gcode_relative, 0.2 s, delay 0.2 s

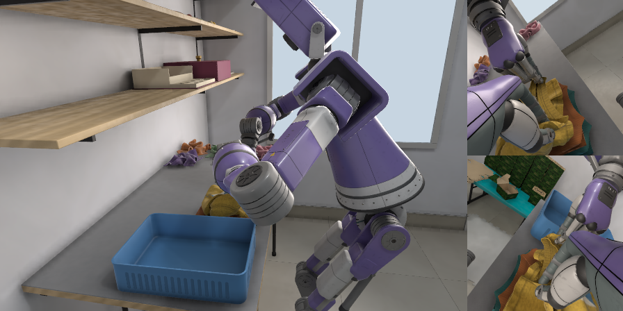R 299 -56 113, 0 0 -100, 6 100 0, 0, tips 16 39 123, 16 55 124, 7 45 63, -10 43 56. L 308 65 114, 0 0 -100, -8 100 0, 0, tips 16 -41 123, 17 -57 124, 7 -45 63, -10 -43 56. Base. Camera 145 946 569, 19 -93 -32, -98 -19 -3

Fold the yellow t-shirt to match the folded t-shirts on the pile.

T1 G91 G1 X18.7 Y-1.2 Z20.7
T2 G91 G1 X15.4 Y-1.6 Z20.8 A-0.4 B-0.3 C0.0 S0.0
